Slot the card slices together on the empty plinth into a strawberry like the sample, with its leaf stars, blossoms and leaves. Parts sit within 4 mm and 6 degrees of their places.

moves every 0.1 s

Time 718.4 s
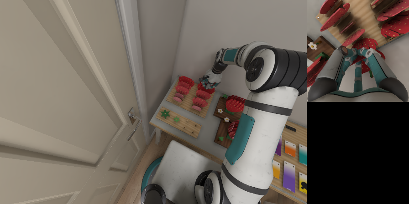C561 R595678376500600500548500588011t500488645i509498647m507513647r493513647l491498647e574557295

Rt500489501i514499501m504503500r496503500l487499501
Ri513498501m505503500r495503500l487498501
Rt500496501i509497501m504502500l491497501
R501497498i503497500l497498500
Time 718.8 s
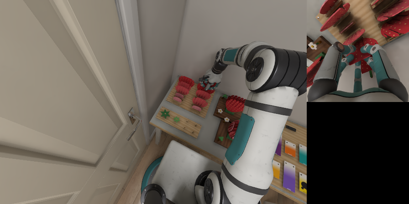C561 R595678376500600500548500588024t500478646i521497647m511516647r489515647l479497647e574557295

R501489499501500499500t500501500i499498500m500501500l501499500
R502479501503500498500t500501500m499500500r501500500l502499500
R506474509507500496500t500501500i498500500r501500500
R511475517511500494500t500501500l502499500
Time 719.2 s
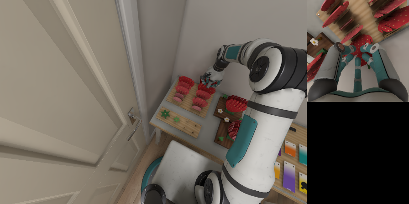C561 R596670378503600506548494587024t500479646i521495647m511516647r489516647l479495647e573553291

R514480523512501493500i499500500
R515486524511501493500
R513495519508500495500t500501500i498499499
R509502512505500498500
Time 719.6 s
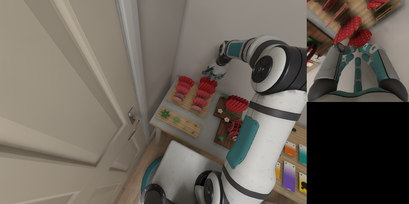C561 R602665389512597521547476585023t500480646i520495647m511516647r489516647l481494647e573552290

R505505505i499499500
R501505500
R500503498
hold
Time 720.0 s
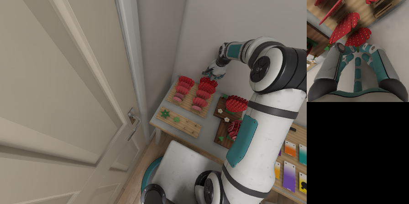C561 R603667390513597522547474584023t500480646i519494647m511516647r489516647l481494647e574554291

hold
R500508499t500501501i499500500m500499500r500499500l502500500
R500518499t500502499i495502498m498496498r502496498l505501498
R500521499t500501500i499500500m500499500r500499500l501500500
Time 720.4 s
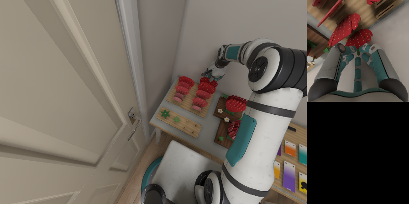C561 R603671391513597522548474584021t500481647i518494647m511515646r489515646l482495647e574555293

R500519499
R500514499
R501509499i501500500
R502504500
